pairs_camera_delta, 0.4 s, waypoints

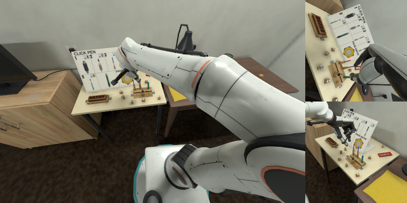R -104 -148 636, 27 33 91, -63 -66 42, 16, tips 22 38 177, 22 88 179, 9 62 105, -14 57 95, -30 56 85. Base. Camera 605, 0 -62 -78

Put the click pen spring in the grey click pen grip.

position x=-11 y=+15 z=+24 rotation rx=+1.8 ry=-0.9 rz=-4.0 grip=-7 thumb thumb_x=+0 thumb_y=+8 thumb_z=+0 index index_x=+0 index_y=-3 index_z=+0 middle middle_x=+0 middle_y=+0 middle_z=+1 ring ring_x=+0 ring_y=+0 ring_z=-1 little little_x=+0 little_y=-1 little_z=+0 | base forward=+0 left=+0 turn_left=+0.0
